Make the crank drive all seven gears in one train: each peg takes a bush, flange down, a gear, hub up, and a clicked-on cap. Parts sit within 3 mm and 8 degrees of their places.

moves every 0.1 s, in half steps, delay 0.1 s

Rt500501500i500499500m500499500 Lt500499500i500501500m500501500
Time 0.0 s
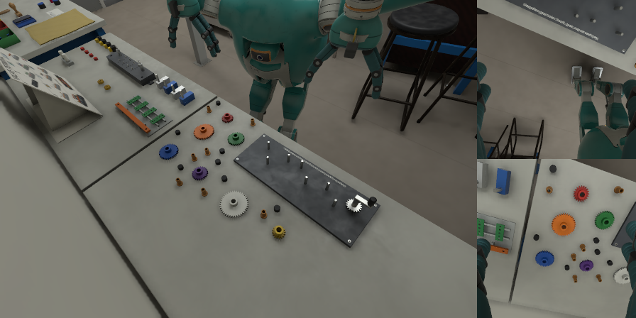C552 R458590426500600499590500457126t500425646i512574647m488574647e409549480 L551588367499600500409500542126t500575645i512426647m488426647e609554407

R500500500500510500500t500509500i500491500m500491500 L500500500500488500500t500491500i500509500m500509500
R500500500500528500500t500512500i500488500m500488500 L500500500500468500500t500488500i500512500m500512500e501508494
R500500500500548500500t500511499i500489499m500489499 L500500500500446500500t500489500i500511500m500511500
R500500500500564500500t500508499i500490499m500490499 L500502500500426500500t500492500i500511500m500511500
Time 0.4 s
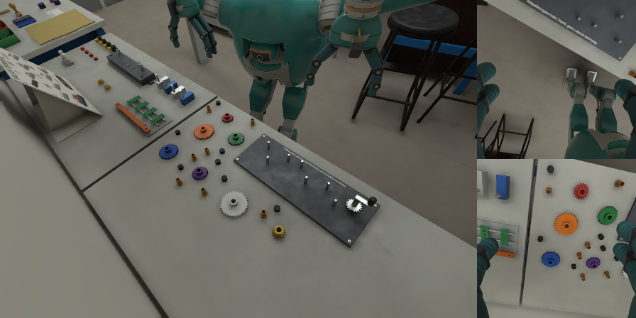C552 R458590426500600499583500445111t500435646i512563647m488563647e410549480 L551588367499600500404499526111t500565646i512436647m488436647e609555406

R500500500500572500500t500506500i500489500m500489500 L500500500500416500500t500494500i500511500m500511500
R500500500500574500500t500506500i500488500m500488500e507484512 L500500500500412500500t500494500i500511500m500511500
R500500500500574500500t500506500i500488500m500488500e502494506 L500500500500414500500t500494500i500511500m500511500
R500500500500574500500t500507500i500488500m500488500 L500498500500412500500t500493500i500511500m500511500
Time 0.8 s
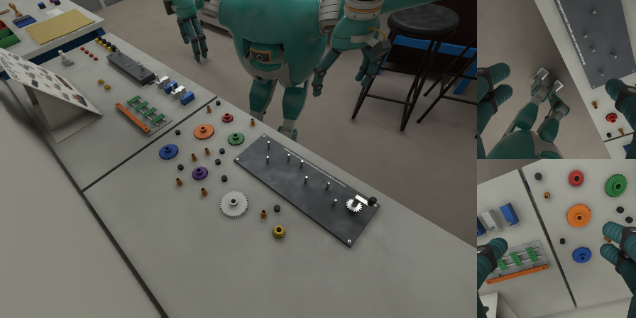C552 R458591426500600500543500410089t500444646i512550647m488550647e411546481 L551589367499600500407499464090t500557646i512449647m488449647e609555406

R500500500500574500500t500508500i500488500m500488500 L500500500500412500500t500492500i500511500m500511500
R500500500500576500500t500509500i500488500m500488500e497504500 L500500500500414500500t500492500i500511500m500511500
R500500500500566500500t500509500i500488500m500488500 L500500500500424500500t500491500i500512500m500512500e499510493
R500500500500550500500t500509500i500488500m500488500 L500500500500440500500t500491500i500512500m500512500
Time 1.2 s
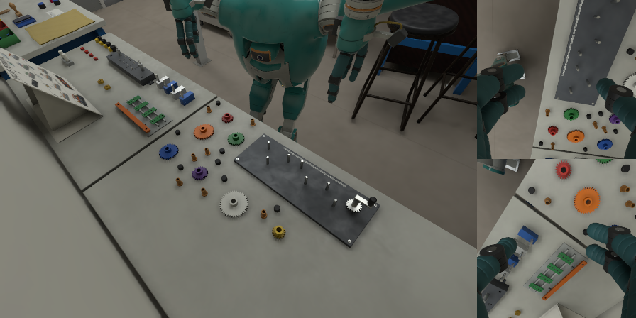C552 R458591426500600500483500401062t500455646i512534647m488534647e411546481 L551588367499600500453499412064t500546646i512465647m488465647e609555406

R500498500499532498500t500509500i500488500m500488500 L500502500500462500500t500491500i500512500m500512500
R500500500500514500500t500512500i500488500m500488500 L500500500500484500500t500489500i500513500m500513500
Rt500512500i500493500m500493500 Lt500488500i500512500m500512500
Rt500512500i500495500m500495500 Lt500487499i500506499m500506499
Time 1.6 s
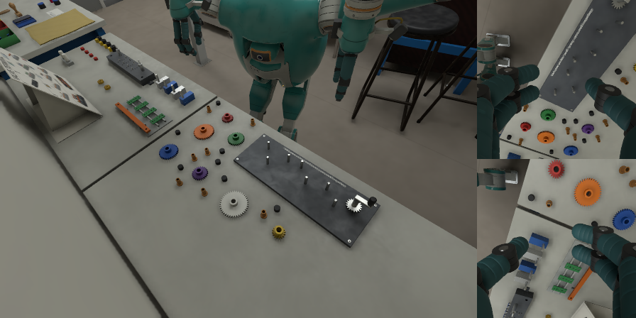C552 R458590426500600500468500405035t500468646i512520647m488520647e411545482 L551588367499600500469500405037t500533646i512479647m488479647e609556406

Rt500512500i500496500m500496500 L500500500t500487499i500504499m500504499
Rt500502499i500498499m500498499 Lt500497499i500503499m500503499
Rt500509497i500491497m500491497 Lt500492497i500509498m500509498 B500501499
Rt500505500i500499500m500499500 Lt500495500i500501500m500501500 B501504498
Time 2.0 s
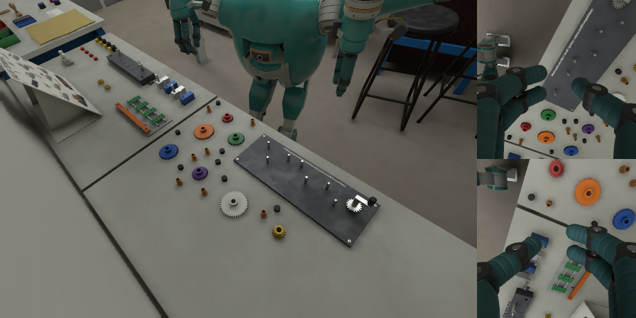C552 R458590426500600500469500405021t500477645i512515646m488515646e411545482 L551588367500600500469500405021t500523645i512485646m488485646e609556406

Rt500503501 Lt500497501 B502507496
Rt500501501 Lt500498501 B502510494
Rt500507497i500495498m500495498 Lt500496498i500503499m500503499 B503513492
Rt500501500i500501500m500501500 Lt500487495i500510497m500510497 B504516490
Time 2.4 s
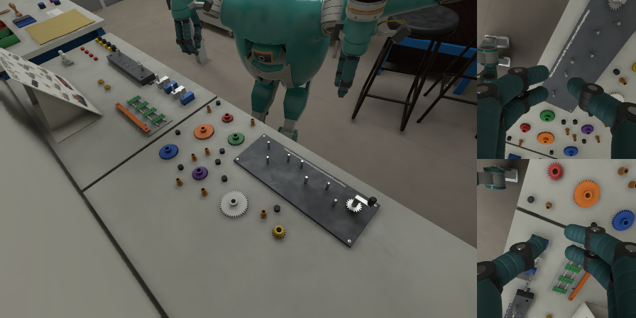C552 R460591425500600500467500405017t500481645i512516646m488516646e413545482 L552588365500600500467500406017t500519645i512485646m488485646e610556403

Lt500499500i500501500m500501500 B504519489
Lt500504503i500495502m500495502 B505522487
Rt500499501 Lt500506503i500493502m500493502 B506524486
B506527484
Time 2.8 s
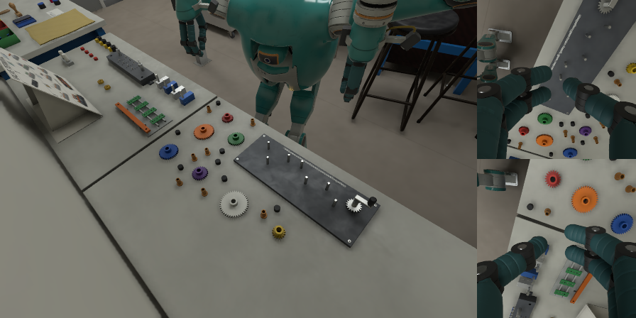C552 R464590422500600500464500407017t500482645i512516646m488516646e419545480 L554588359500600500464500407013t500516645i512486646m488486646e613556395

B507529483
B507531481
B508532481
B508533480
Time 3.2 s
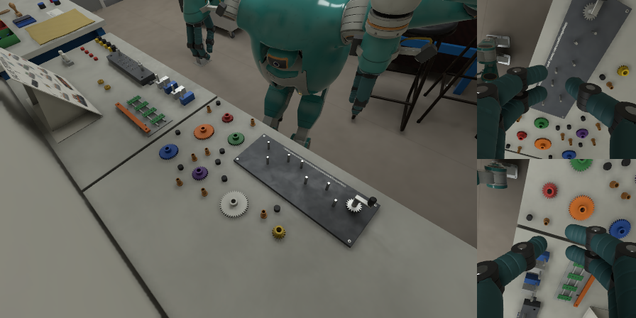C552 R469590417500600500459500409017t500482646i512516646m488516646e427545478 L556588349500600500459500409017t500517645i512483647m488484647e617556383

B509535479
B509537477
B509538477
B509538477
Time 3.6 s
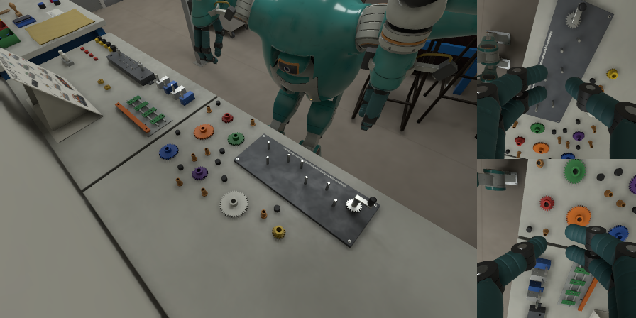C552 R475590411500600500453500412017t500482646i512516646m488516646e437545475 L557588337500600500453500412017t500517645i512483647m488483647e621556367

B509539477
B510539476
B510539476
B509539477
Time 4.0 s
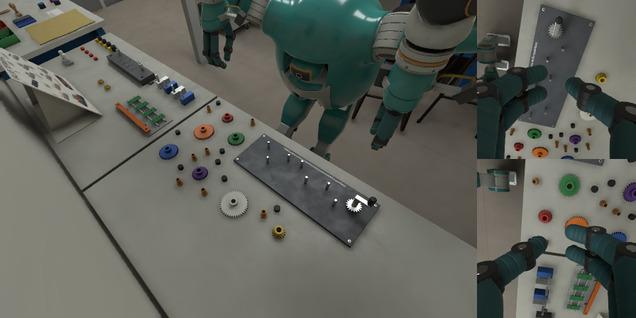C552 R483590403500600500446500416017t500482646i512516646m488516646e451545469 L558588323499600500446500416017t500517645i512483647m488483647e624556346

B509538478
B509537478
B509537478
B509535479
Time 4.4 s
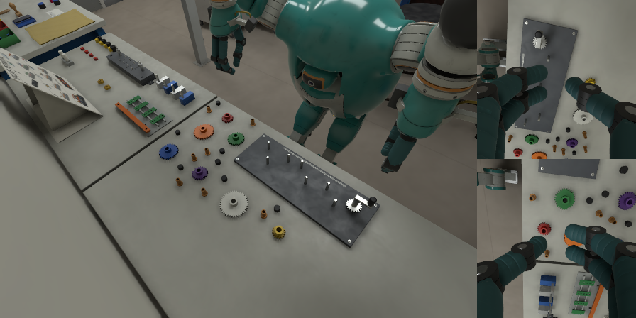C552 R488590397500600500441500419017t500482646i512516646m488516646e459545465 L559588312499600500441500419017t500517645i512483647m488483647e626556333

B508534479
B508532480
B507530481
B507528483
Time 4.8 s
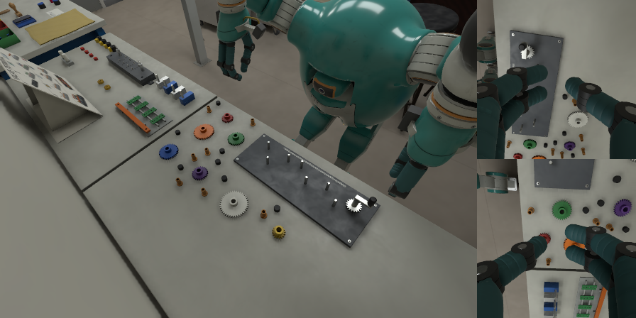C552 R493590390500600500436500423017t500482646i512516646m488516646e468545459 L558588301499600500436500423017t500517645i512483647m488483647e626556317

B506527484
B505524486
B505521487
B505519489
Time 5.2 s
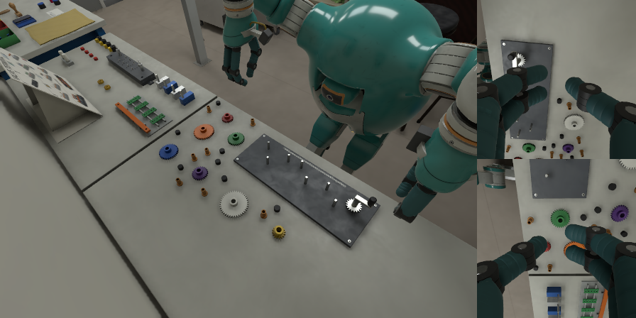C552 R496590384500600500432500426017t500482646i512516646m488516646e477545454 L557588292499600500432500427017t500517645i512483647m488483647e626556303

B504516491
B503513492
B502510494
B501507496
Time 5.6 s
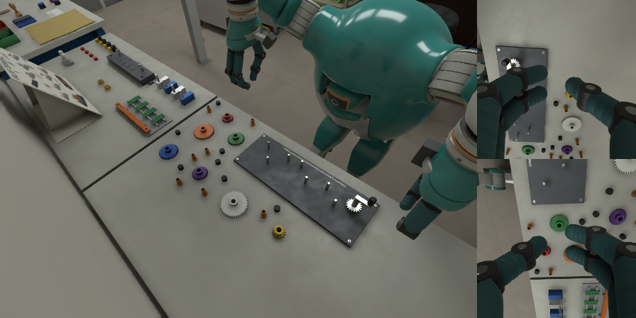C552 R498590381500600500431500428017t500482646i512516646m488516646e479545452 L556588287499600500430500428017t500517645i512483647m488483647e625556298

B501504498
hold
hold
hold
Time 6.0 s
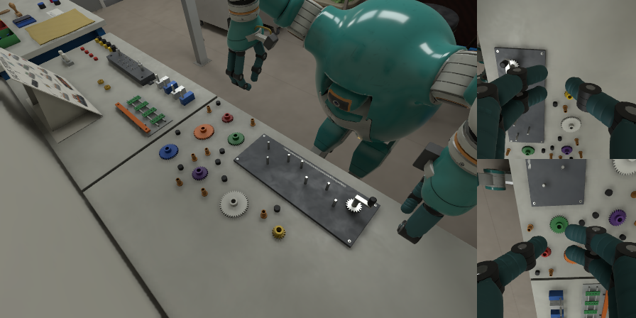C552 R498590380500600500430500428017t500482646i512516646m488516646e480545451 L556588286499600500430500429017t500517645i512483647m488483647e625556295

hold
hold
R490510500 L489508506
R477522501498500501500 L474518516
R459542500 L455534530502498499500
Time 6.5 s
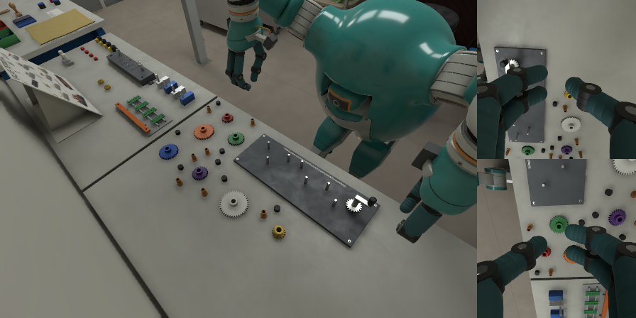C552 R497591380500600500430500428017t500482646i512516646m488516646e480546451 L555589287499600500430499428017t500517645i512483647m488483647e625556295

R443556500497500503500 L439546540503496497500
R438566500497500503500 L430556547
R435570499497500503500 L429558549503498497500
R436574501497500503500e481532515 L427560547503498497500e431500508
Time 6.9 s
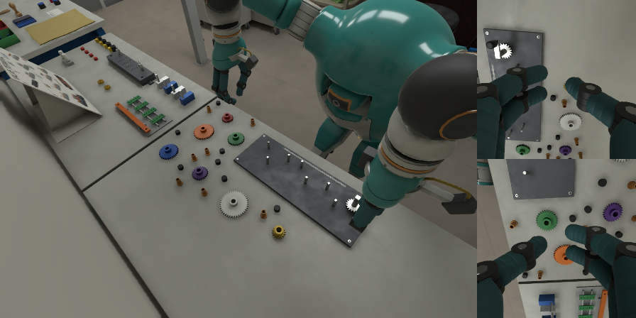C552 R484605380498600498430497429017t500482646i512516646m488516646e474555455 L541600296501600501431502427017t500517645i512483647m488483647e611556295

R438574500495500504500e484530516 L429560546504496499500e431502510
R440578500e483532511 L430564547504496499500e428508510
R442580502497502503500 L432566546503498497500
R446580501495502504500 L433566542503498497500
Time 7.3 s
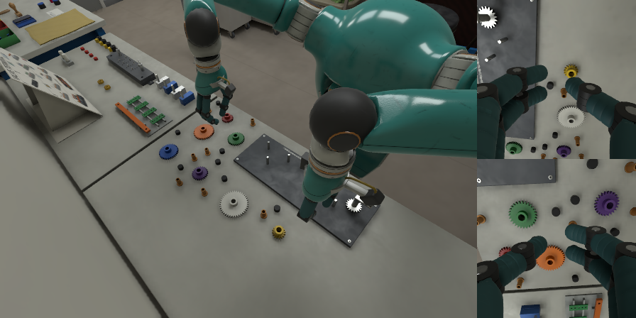C552 R472619380497600496430495428017t500482646i512516646m488516646e472560457 L527612305503600504433505426017t500517645i512483647m488483647e599556297

R450584500495500504500 L435570544
R460582499495500504500 L436572542503496500500
R469578500e490528498 L441576538503496500500
R482562500498500504500 L450580534503498497500
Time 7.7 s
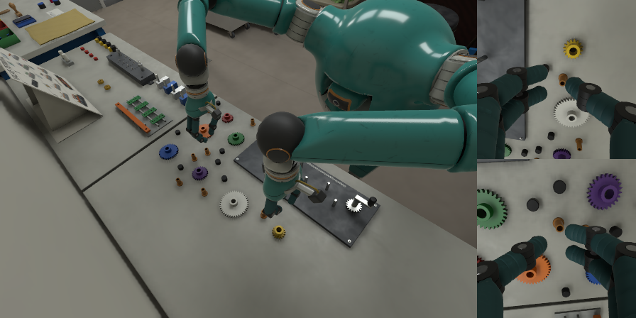C552 R461640380494600493430491429017t500482646i512516646m488516646e468570457 L511629316505600506435508424017t500517645i512483647m488483647e579565302

R493540501 L460578527503498497500
R500518500 L474562516
R500506500 L488542507500498500500e482516507
L497520503
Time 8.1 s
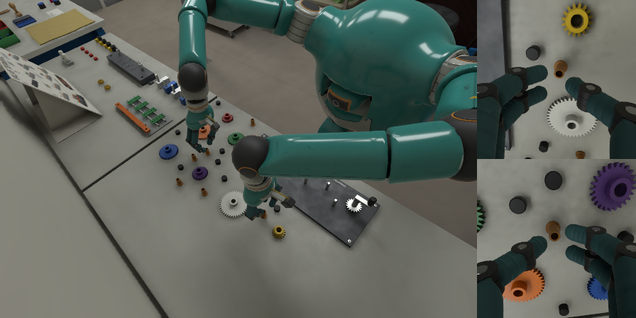C552 R459647380493599493430490429017t500482646i512516646m488516646e467571457 L503643320507599508436511424017t500517645i512483647m488483647e571571304

hold
hold
R501506504
R502514509
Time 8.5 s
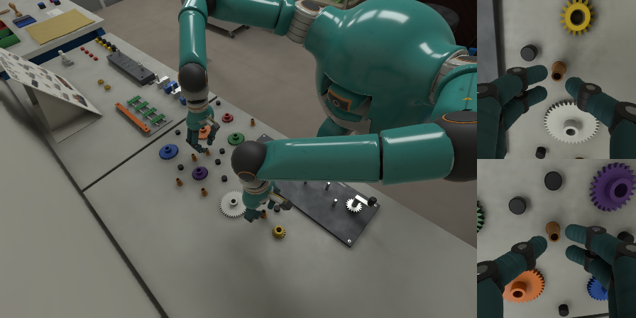C552 R459647380492599493430489429017t500482646i512516646m488516646e467572457 L503646321507599508437511423017t500517645i512483647m488483647e570572304

R502524506
R501530502
R500526500
R500516500
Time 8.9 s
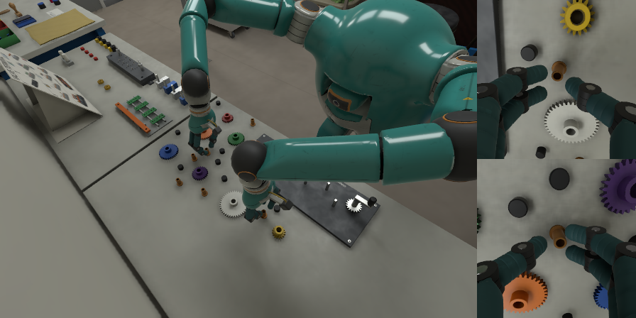C552 R459653382492599493430490429017t500482646i512516646m488516646e466573457 L503646321507599508437511423017t500517645i512483647m488483647e570572304

R500506500
R500502500
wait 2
Rt500505500i500496501m500496501
hold
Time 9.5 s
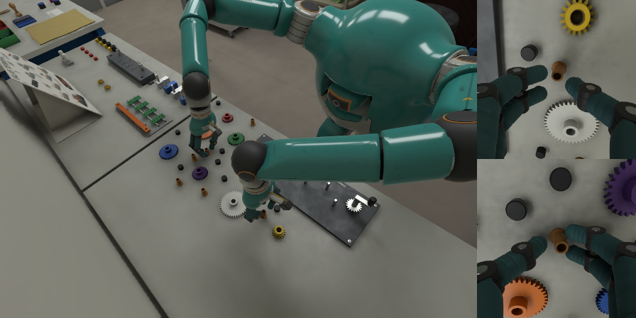C552 R459654382492599493430490429017t500482646i512516646m488516646e466574457 L503645321507599508437511423017t500517645i512483647m488483647e570572304

Rt500506500i500495500m500495500
Rt500505500i500494500m500494500
Rt500505500i500494500m500494500
Ri500494500m500494500
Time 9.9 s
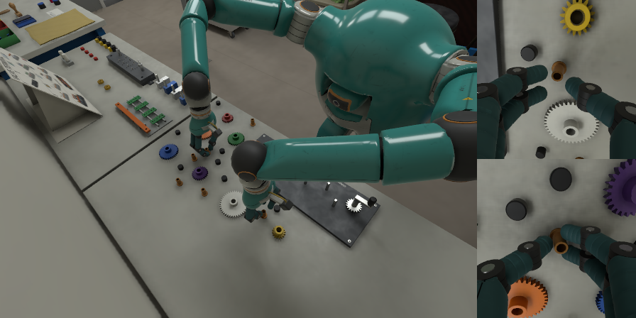C552 R459654382492599493430490429005t500489646i512511647m488510647e466574457 L503645321507599508437511423017t500517645i512483647m488483647e570572304

Rt500502499i500498499m500498499
Rt500504498i500497498m500497498
R500490500m500498498
R503472500
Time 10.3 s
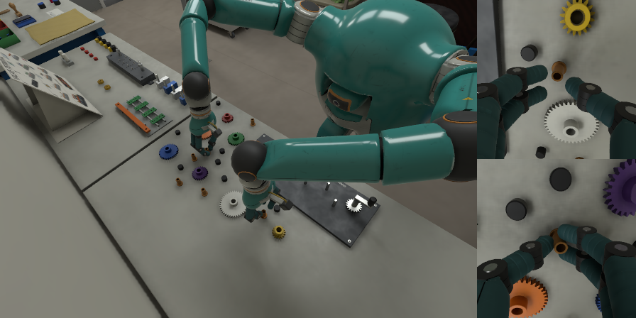C552 R459654382492599493430490429003t500489646i512509647m488509647e466574457 L503646321507599508437511423017t500517645i512483647m488483647e570572304

R523454499
R555444501e511466507
R581446501e513462503
R598458502e512466495
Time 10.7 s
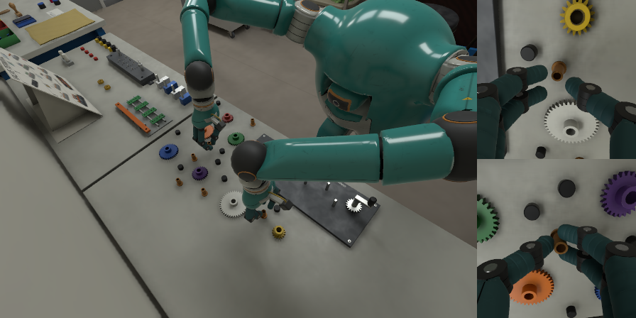C552 R467644381492599492430489429003t500490646i512509647m488509647e468568458 L503645321507599508437511423017t500517645i512483647m488483647e570572304

R606474503
R611484502
R609490500
R606496503
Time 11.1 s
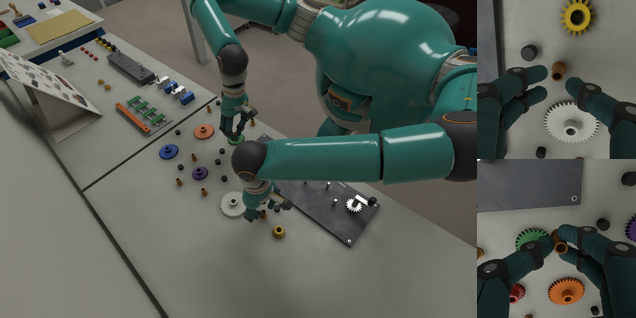C552 R491638382492599492430489429003t500490646i512509647m488509647e470563453 L503645321507599508437511423017t500517645i512483647m488483647e570572304

R591502503e514480454
R564508502e512486461
R537508501e507494476
R516506500
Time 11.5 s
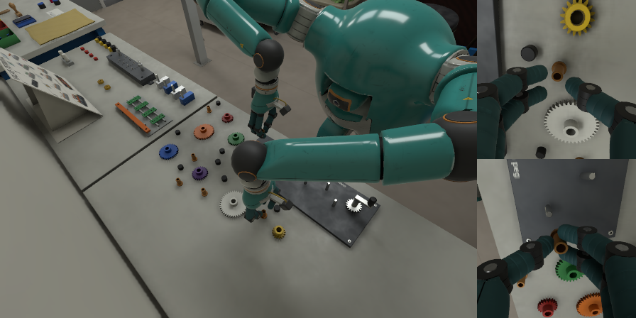C552 R508639382492599493430489429003t500490646i512509647m488509647e473560445 L503645321507599508437511423017t500517645i512483647m488483647e570572304

hold
hold
hold
R504508492502500496500 L499522498
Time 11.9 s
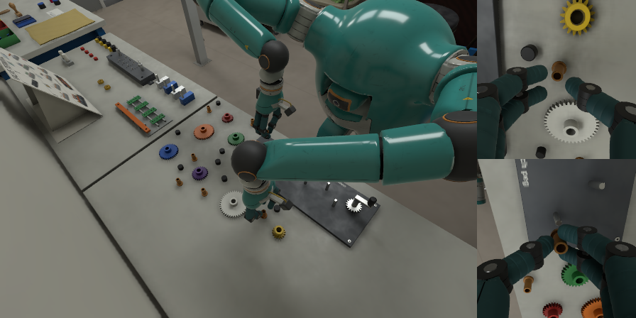C552 R509639382493599492430489429003t500490646i512509647m488509647e473560444 L503646321507599508437511423017t500517645i512483647m488483647e570572304

R507514484502500493500 L499542498
R507516486 L499538498
R503512495 L499518498
R500512500
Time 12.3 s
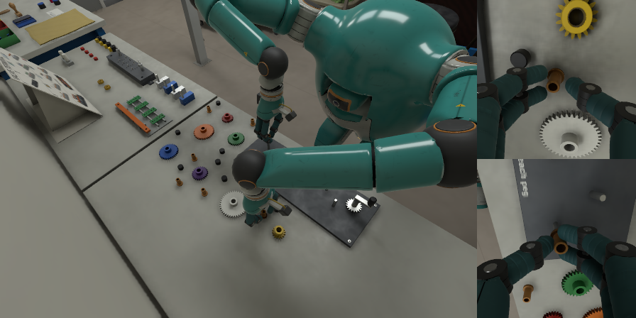C552 R511642380496600493430492429003t500490646i512509647m488509647e472562441 L503652320507599508437511423017t500517645i512483647m488483647e569575304

R498512501 L500502500501500502500
R500518500
R500524500
R500526500
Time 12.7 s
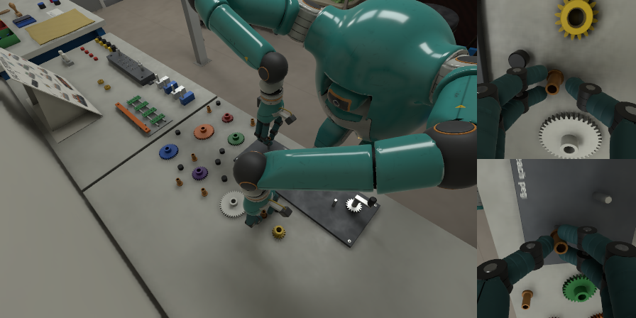C552 R511646380496600493430492429003t500490646i512509647m488509647e472563441 L503653320507599508437511423017t500517645i512483647m488483647e569575304

R500526500
R500524500
R500518500
hold
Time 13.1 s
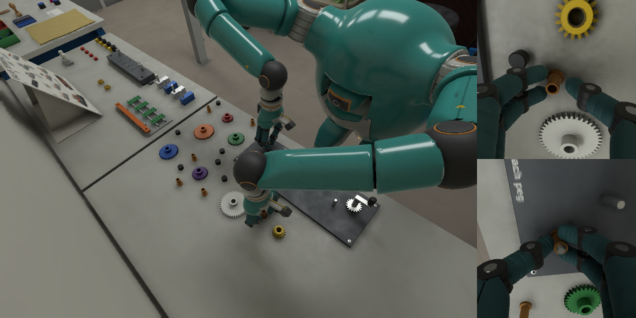C552 R510651380496600493430492429003t500490646i512509647m488509647e471566439 L503653320506599509437511423017t500517645i512483647m488483647e569575304

R500502500
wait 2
Rt500502499i500499499m500499500 Lt500495500i500505500m500505500
Rt500499500i500499500m500499500
Rt500498500i500501500m500502500 Lt500495500i500505500m500505500
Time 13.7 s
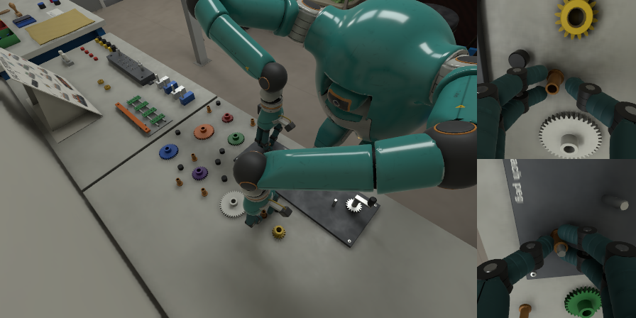C552 R511652380496600493430492429003t500490646i512510647m488509647e471567438 L503653320506599508437511423015t500516645i512484647m488484647e569575304

Rt500497500i500503500m500503500 Lt500495500i500505500m500505500
Rt500496500i500504500m500504500 Lt500495500i500505500m500505500
Rt500494500i500506500m500506500 Lt500498500i500505500m500505500
Rt500496500 Lt500501500i500500499m500506500
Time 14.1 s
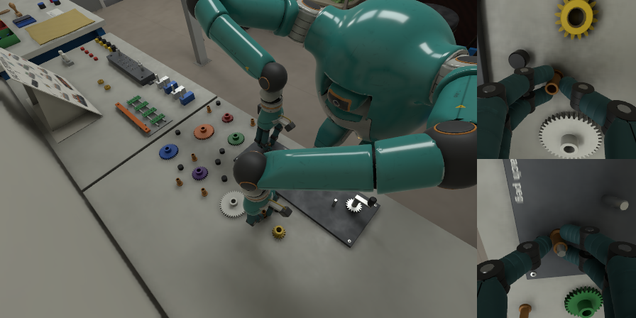C552 R510652380496600493430492429009t500486646i512512647m488512647e471567438 L503653320506599508437511423004t500511646i512490647m488490647e569575304

Lt500496499i500503499m500502499
Lt500494498
Li500504499
R500492500 L501490502m500502498
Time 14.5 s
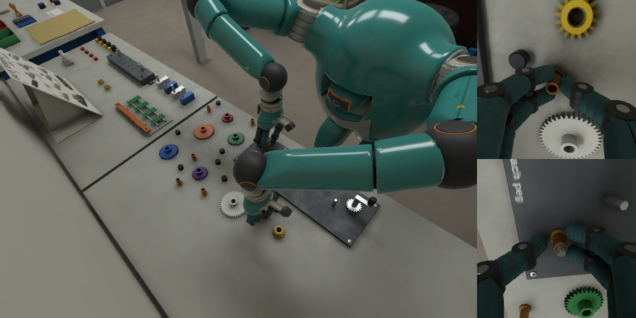C552 R510652380496600493430492429017t500482646i512516647m488517647e471567438 L503653320506599508437511423002t500510646i512490647m488492647e569575304

R500478500 L503474500
R490464500e506478516 L518456500500502500500
R472454500e504476530 L545444504500504500500
R445460496 L572444508500504500500
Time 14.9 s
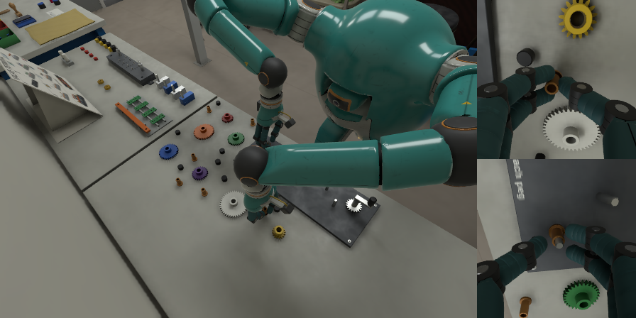C552 R510647380496600493430492429017t500482646i512517647m488517647e471564440 L504647320507599508436511424002t500510646i512490647m488491646e571572303

R420480494 L590458509499504498500
R404494494 L599470509499506498500
R401502493500500503500 L601482510502506499500e588476474
R398502493 L603488511502506499500e589480479
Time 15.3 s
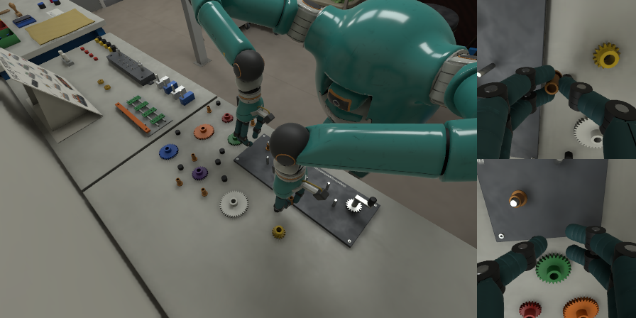C552 R494642379496600493430492429017t500482646i512517647m488517647e470565450 L523638322506600507433509426002t500510646i512490647m488491646e588564297

R398502493 L601496512
R398506493e495512512 L586502510500504497500
R401508493500500503500e497508503 L558508504
R403510492498500504500 L533508502502502499500
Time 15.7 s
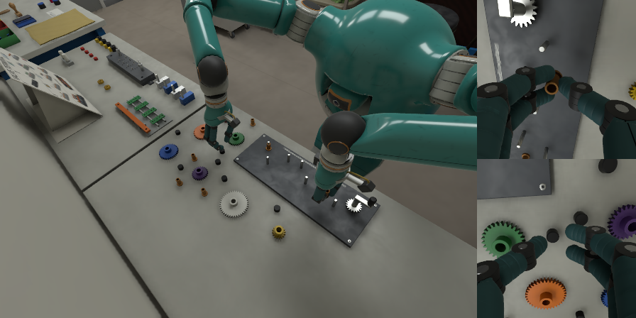C552 R471643378495600493430492429017t500482646i512517647m488517647e468569454 L544637325507600507431510429002t500510646i512490647m488491646e606562293

R407516494 L513504503
R424518496
R451518497
R477514498
